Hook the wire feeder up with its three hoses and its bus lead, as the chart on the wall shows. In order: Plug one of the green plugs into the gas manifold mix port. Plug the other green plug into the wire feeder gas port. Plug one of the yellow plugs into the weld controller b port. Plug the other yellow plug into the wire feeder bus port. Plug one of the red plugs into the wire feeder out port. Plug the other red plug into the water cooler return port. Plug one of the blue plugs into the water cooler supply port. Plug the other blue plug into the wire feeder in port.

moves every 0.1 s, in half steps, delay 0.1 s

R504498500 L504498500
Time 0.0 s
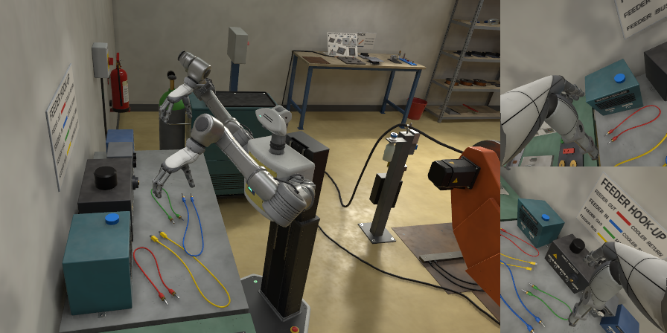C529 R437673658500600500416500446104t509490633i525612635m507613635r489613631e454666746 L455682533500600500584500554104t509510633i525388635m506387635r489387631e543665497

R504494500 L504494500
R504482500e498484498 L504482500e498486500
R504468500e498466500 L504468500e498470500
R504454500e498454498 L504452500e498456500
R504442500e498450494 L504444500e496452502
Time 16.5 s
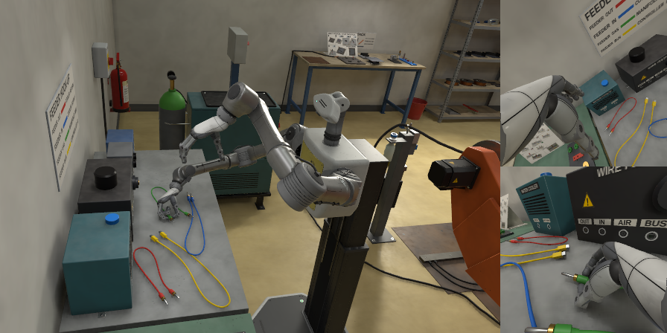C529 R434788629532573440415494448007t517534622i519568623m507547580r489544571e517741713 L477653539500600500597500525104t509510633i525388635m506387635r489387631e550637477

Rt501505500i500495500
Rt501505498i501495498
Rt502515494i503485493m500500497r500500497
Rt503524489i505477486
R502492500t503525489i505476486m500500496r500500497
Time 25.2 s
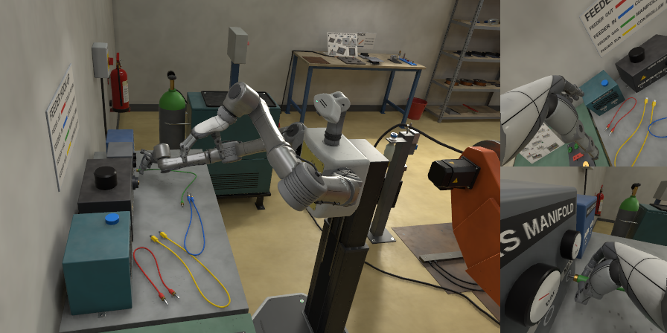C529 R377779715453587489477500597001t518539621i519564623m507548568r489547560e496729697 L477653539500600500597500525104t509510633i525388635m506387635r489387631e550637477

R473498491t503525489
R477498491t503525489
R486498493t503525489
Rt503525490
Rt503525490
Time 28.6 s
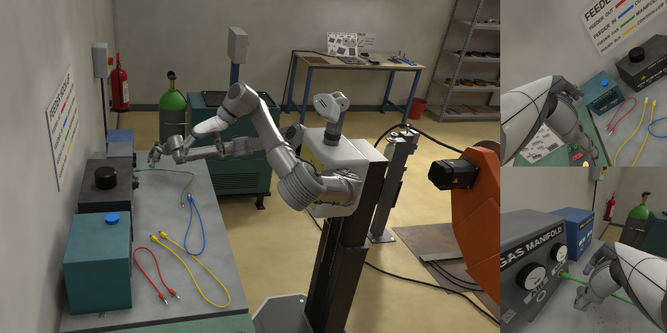C529 R393765711453586479456498590014t516529622i518573623m507547580r489544571e517730724 L477653539500600500597500525104t509510633i525388635m506387635r489387631e550637477

R544498468496460506500e549494545
R540496466496460506500e542488542
R538498466494460504500
R540498468494460504500
R542498470494460504500
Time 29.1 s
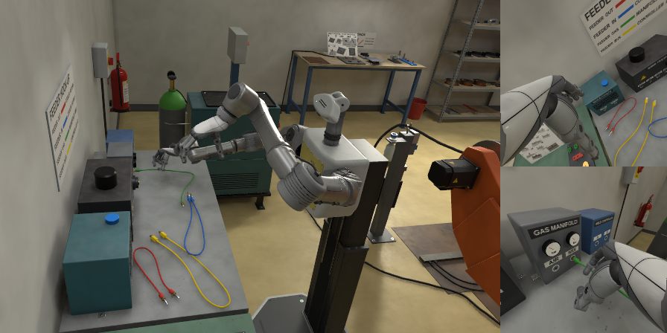C529 R404765702460583462428497570014t516529622i518573623m507547580r489544571e528727735 L477653539500600500597500525104t509510633i525388635m506387635r489387631e550637477

R546496469494460504500
R546496469494460504500
R546496467494460504500
R546498467494460504500
R546498467494460502500
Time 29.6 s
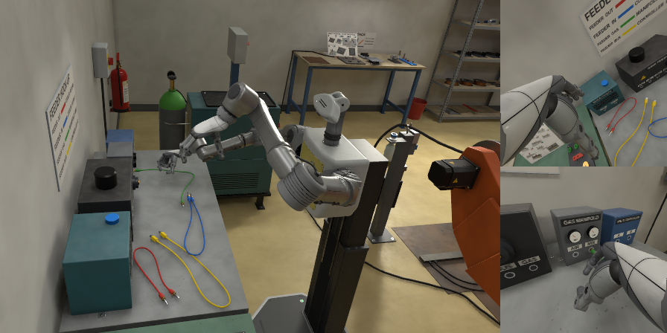C529 R414765695471580448410497544014t516529622i518573623m507547580r489544571e535721742 L477653539500600500597500525104t509510633i525388635m506387635r489387631e550637477

R546498467494460502500e499426526
R544496468492460502500
R544498468492460502500
R543502472494464500500
R539506480496470500500e468422498
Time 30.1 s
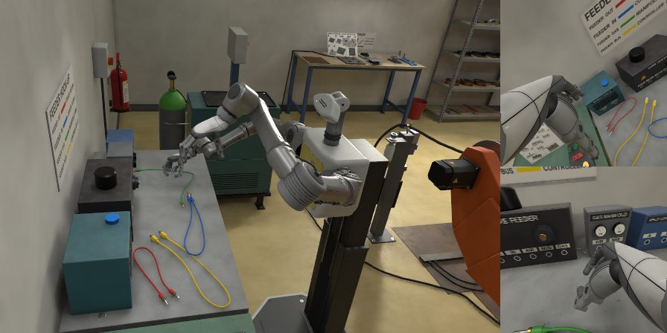C529 R426766686490577437401496511014t516529622i518573623m507547580r489544571e535703748 L477653539500600500597500525104t509510633i525388635m506387635r489387631e550637477

R535510482496472500500e474456493
R537516472496470500500e488512493
R538520466496466500500e502558492
R533522474496472500500e506566492
R521516485496480500500
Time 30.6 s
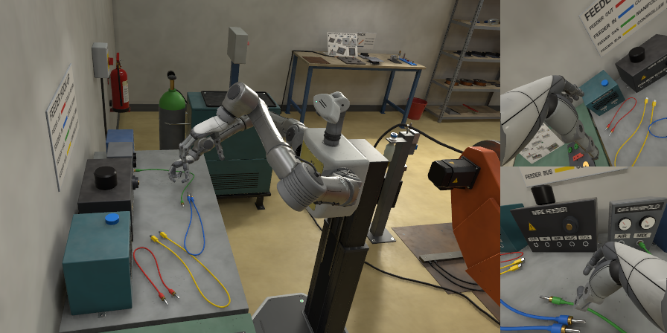C529 R436770679506574434401495485014t516529622i518573623m507547580r489544571e532698747 L477653539500600500597500525104t509510633i525388635m506387635r489387631e550637477

R512508491
hold
hold
hold
R505508486500498500500
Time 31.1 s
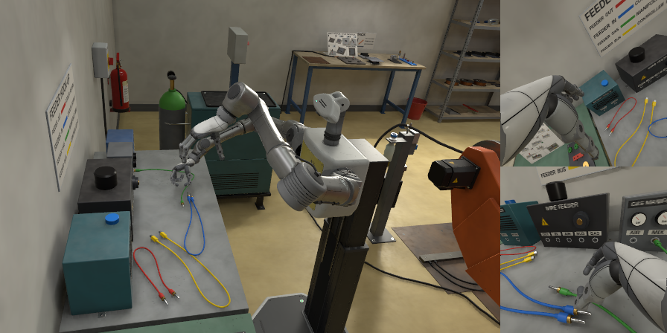C529 R439772677512573433403495476014t516529622i518573623m507547580r489544571e533704747 L477653539500600500597500525104t509510633i525388635m506387635r489387631e550637477

R506520470500496500500
R509534449500494500500
R511540441500492500500
R513544443
R512538455500496500500
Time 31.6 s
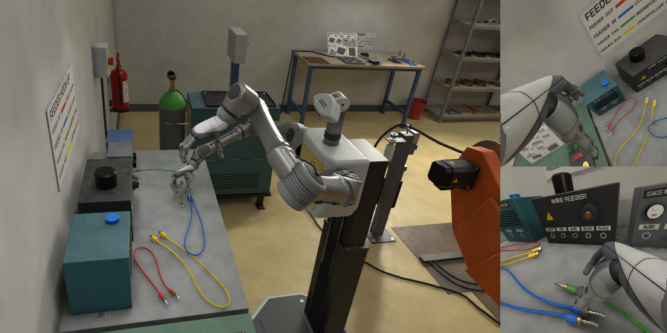C529 R440780667516573433404495472014t516529622i518573623m507547580r489544571e529711743 L477653539500600500597500525104t509510633i525388635m506387635r489387631e550637477

R508530471
R505520484
R502514492
R498508496
R496504496
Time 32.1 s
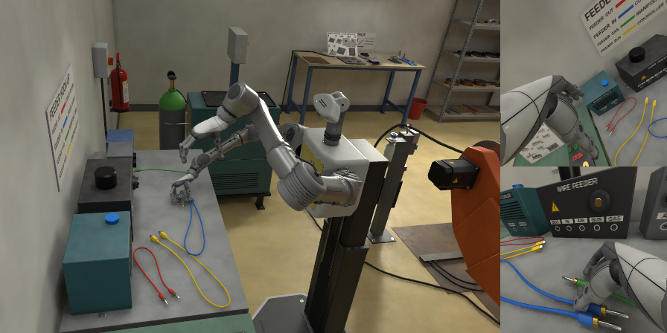C529 R441787662517573434405495470014t516529622i518573623m507547580r489544571e528715740 L477653539500600500597500525104t509510633i525388635m506387635r489387631e550637477

R494504496
R494504496
R494504498
R496504498
hold
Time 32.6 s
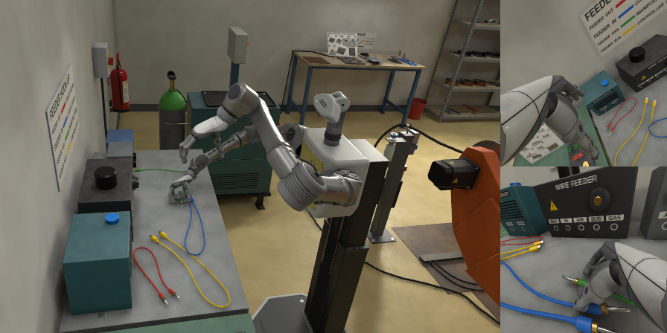C529 R439787661517573434405495471015t516528622i518573623m507547580r489544571e526716739 L477653539500600500597500525104t509510633i525388635m506387635r489387631e550637477

hold
Rt500502500i500499500
Rt501505500i501495500
hold
Rt501505500i501495500
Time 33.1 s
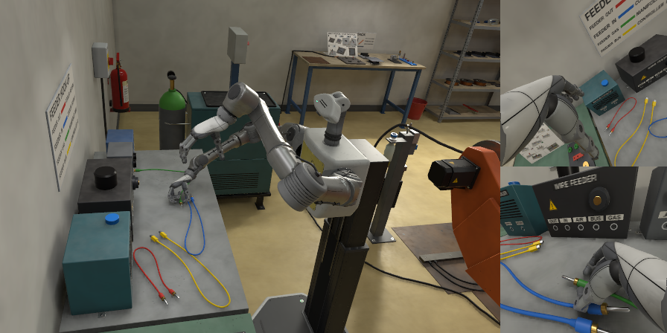C529 R439788661517573434404496471015t516528622i518571624m507547580r489544571e526716739 L477653539500600500597500525104t509510633i525388635m506387635r489387631e550637477

Rt501506500i500495500
Rt501506500i500495500
R504502498t501506499i500495500
Rt501506499i500495500
Rt501506498i501495498
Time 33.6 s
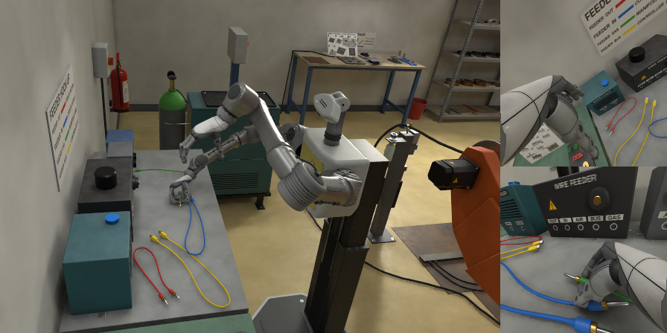C529 R439788662517573434404496471005t517534623i519564624m507547580r489544571e526716739 L477653539500600500597500525104t509510633i525388635m506387635r489387631e550637477

Rt502516495i503486493m500500497r500500497
Rt503525490i505478487
Rt503527488i505477485m500500496r500500497
R502498498t503526488m500500497r500500497
R502480498t503525489m500500497r500500497e498484504
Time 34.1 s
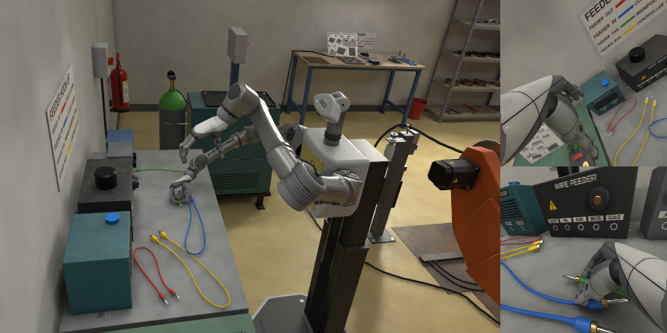C529 R439788661517573434404496471001t517537622i519562623m507547577r489544568e526716739 L477653539500600500597500525104t509510633i525388635m506387635r489387631e550637477

R504458498t503525489i505477486m500500497r500500497
R504444498t502523491i504479488m500500497r500501497
R504444498t502519493i504482490m500500497r500501497
R502462498t502522491i504480488m500500497r500501497
R502484498t503524489i505478486m500500497r500501497
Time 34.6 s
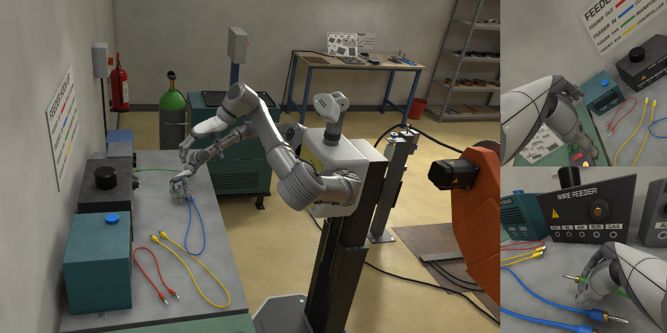C529 R439779661516573434405495471001t517537622i519562624m507547572r489545563e526709741 L477653539500600500597500525104t509510633i525388635m506387635r489387631e550637477

Rt502523490i504479487m500501497
Rt501518493i503484491r500501498
Rt501512496i502489495m500501498r500501499
Rt501512496m500501498r500501499
Rt501512496m500501499r500501500
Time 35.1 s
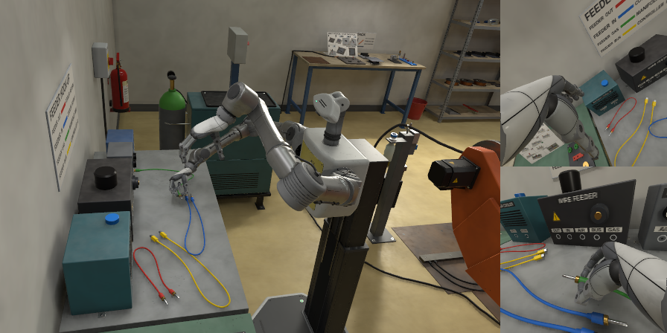C529 R439777661517573434405495471002t517537622i520562624m507548568r489546560e526708742 L477653539500600500597500525104t509510633i525388635m506387635r489387631e550637477

Rt501512496i502488494
R502490500500502500500t501512496
R500478500500504500500t501512496
R496458500502508500500t501512496
R494436500504514500500t501512496
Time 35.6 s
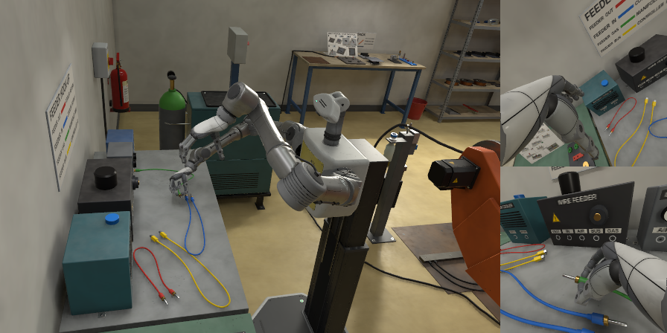C529 R439774662515573433404495472003t517537622i519563624m507549567r489547560e526703743 L477653539500600500597500525104t509510633i525388635m506387635r489387631e550637477

R492422500504520502500t501512496
R494420498502522502500t501514495i502487493e517466515
R494422496502522500500t502517493i503484491m500500501e529510514
R490432499504526498500t502520492i504481489e529534510
R484438501504532500500t502522490i504479487e520544503
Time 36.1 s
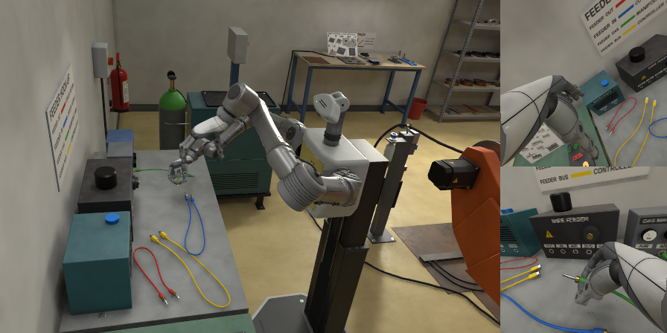C529 R435756662504576435401496489002t517537622i520562624m507549567r489547560e530696746 L477653539500600500597500525104t509510633i525388635m506387635r489387631e550637477

R482458501504538500500t502524490i504477486e512558495
R480476501506540500500t503525489i505477485
R480492501506542500500t502525489
R478496501506542498500t503525489
R478500501506542498500t502525489
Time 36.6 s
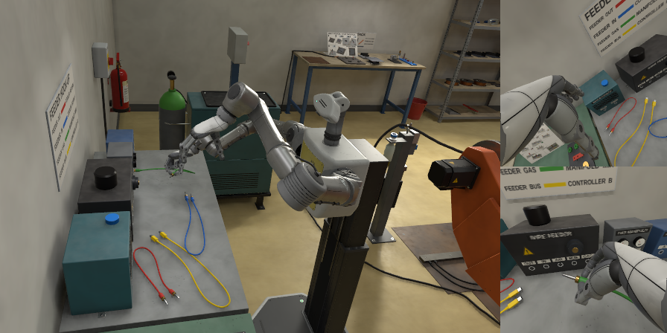C529 R430748663486578440402496519002t518538622i519562624m507549568r489547560e532707745 L477653539500600500597500525104t509510633i525388635m506387635r489387631e550637477

R478498499506540498500t502524489
R480500499506540496500t502524489
R480500499506540496500t502524489
R478500499506542496500t502524489e453532454
R478500499506542494500t502524489
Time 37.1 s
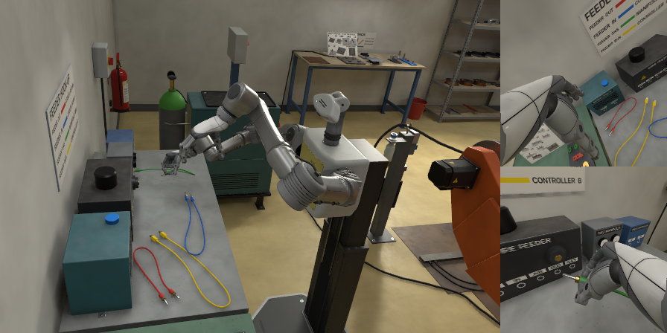C529 R423748664468581451414498552002t518538622i519562624m507549568r489547560e525720737 L477653539500600500597500525104t509510633i525388635m506387635r489387631e550637477

R478500499506540494500t502524489
R478500499506540494500t502524489
R478504499506540494500t502524489
R478508499506542492500t502524489
R480526497504540492500t502524490
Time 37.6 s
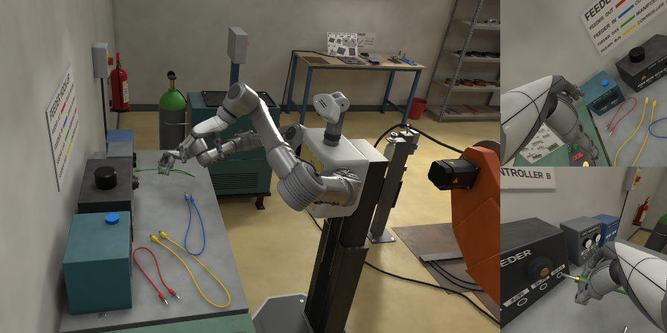C529 R415748665456584469440499580002t518538622i519562624m507549568r489547560e512727721 L477653539500600500597500525104t509510633i525388635m506387635r489387631e550637477

R480544497504540492500t502524490e460526432
R480570499504538492500t502524490e468530432
R478586499504536494500t502522491i505478487e474536429
R476592497502528494500t502524489i505476485e480536431
R472586494502522496500t502524489e480528435
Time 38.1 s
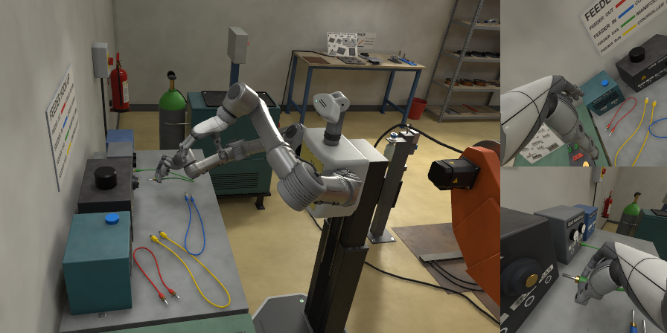C529 R409764666454587486470499595002t518538622i519562624m507549568r489547560e505735705 L477653539500600500597500525104t509510633i525388635m506387635r489387631e550637477

R472568494500514496500t502524490
R476550493500508498500t502524490
R482528493t502524490
R490514495t502524490
Rt501523490i504477486
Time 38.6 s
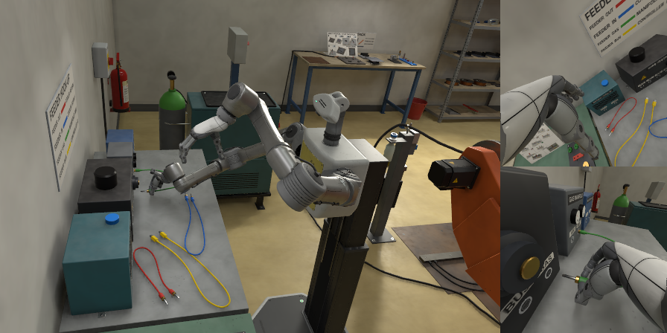C529 R402777664454588490478500598002t518538622i519562624m507549568r489547560e502737696 L477653539500600500597500525104t509510633i525388635m506387635r489387631e550637477

R500500500t501518493i503482490m500500499
R502500500t500512496i502487493r500500499
Rt500511497i501488494
Rt500511497r500499500
Rt500512496r500500501
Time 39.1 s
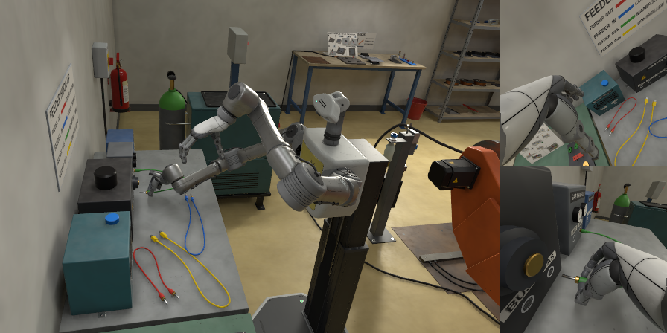C529 R401778664454588490478500598002t517537622i519562624m507549567r489547559e502738696 L477653539500600500597500525104t509510633i525388635m506387635r489387631e550637477

Rt500512496
Rt500512496
Rt500512496
Rt500512496
Rt500512496
Rt500512496
R500498500t500512496m500500501
R492498498500502498500t500512496
R484498495502504496500t500512496
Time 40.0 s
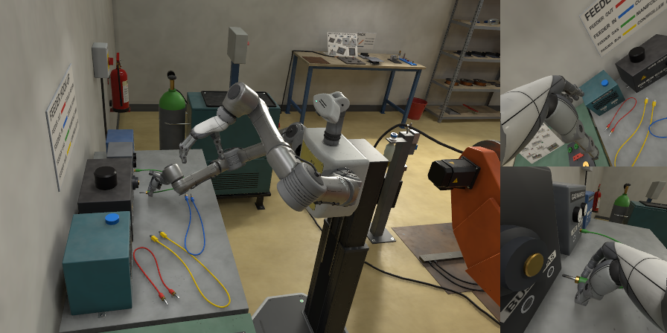C529 R401778664455589490479500598003t517537623i519562624m507549568r489547560e501737695 L477653539500600500597500525104t509510633i525388635m506387635r489387631e550637477

R480498493502506496500t500512496
R482498493t500513495
R486498495500504498500t500513495
R490496497500502500500t500512496
R490496497t500512496
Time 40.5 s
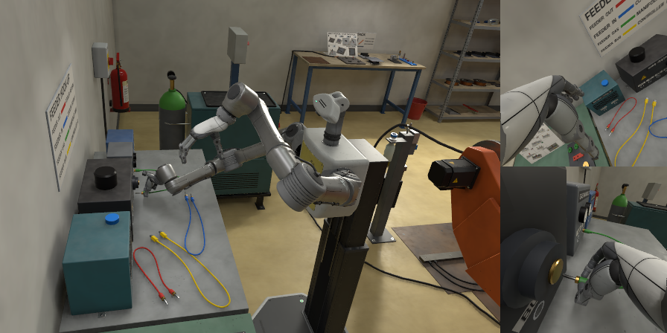C529 R396778663457590492482500598002t517537622i519562624m507549568r489547560e498736690 L477653538500600500597500525104t509510633i525388635m506387635r489387631e550637477

R490496497t500512496
R490498497t500512496
R492498496t500512496
Rt500513495
Rt500512496
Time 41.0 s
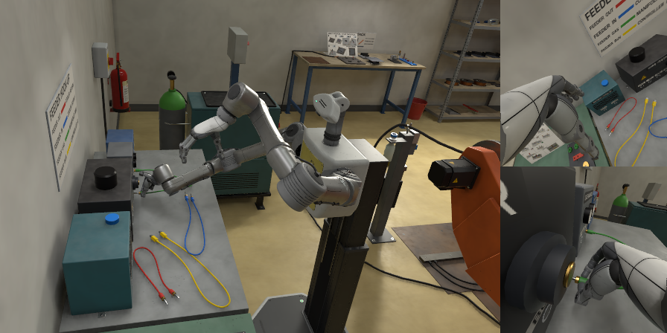C529 R393778662456590492482500598003t517537623i519562624m507549568r489547560e496735687 L477653538500600500597500525104t509510633i525388635m506387635r489387631e550637477

Rt500513495
Rt499512496
Rt500513495
Rt500516494i503485491
Rt501518493i504482490
Rt500521491i504480488
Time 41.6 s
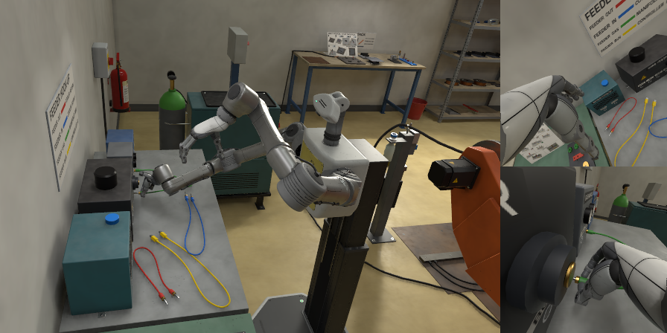C529 R393778662456590492482500598002t517537622i519562624m507549568r489547560e496735687 L477653539500600500597500525104t509510633i525388635m506387635r489387631e550637477

Rt500517494i503484491m500500499
Rt499512496i502488494
Rt499512496
R500498500t499512496
R496498498t499512496
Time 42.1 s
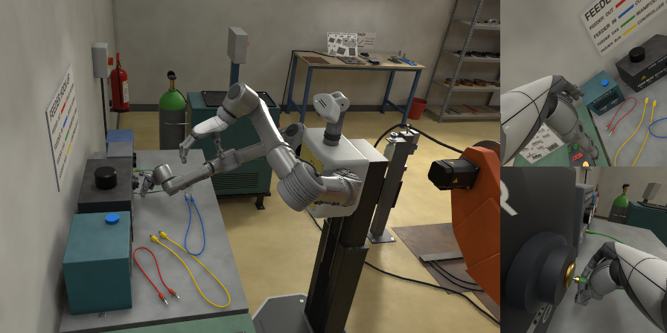C529 R393778662456590492482500598002t517537622i519562624m507549567r489547560e496735687 L477653539500600500597500525104t509510633i525388635m506387635r489387631e550637477

R492496496t499512496
R492496496t499512496
R492498496t499508497i501492496
Rt500502499i500498499
R496498498t500499500i500501500
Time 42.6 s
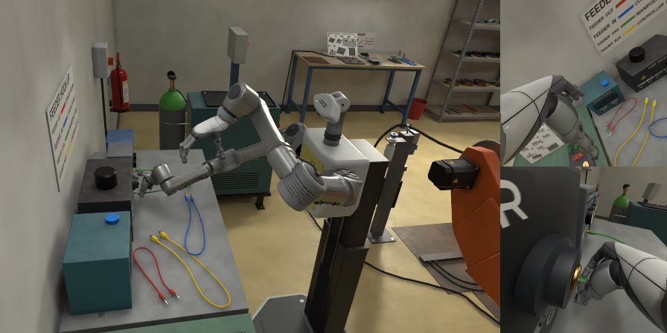C529 R391778662456590492482500598003t517536622i519562624m507549567r489547560e495734685 L477653539500600500597500525104t509510633i525388635m506387635r489387631e550637477

hold
Rt500499500
Rt500499500i500501500
Rt499496500i499503500
Ri499504499
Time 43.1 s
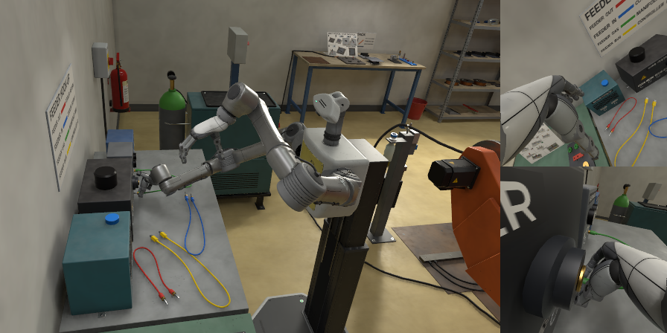C529 R390778662456590492482500598006t517534622i518565624m507549567r489547560e494734684 L477653539500600500597500525104t509510633i525388635m506387635r489387631e550637477

Rt500498500
Rt500501500i500502500m500499505r500498504
R504498500m500498508r500497507
R508498502m500498508r500497507
R510498503t500502500i500498500m499500509r500499508
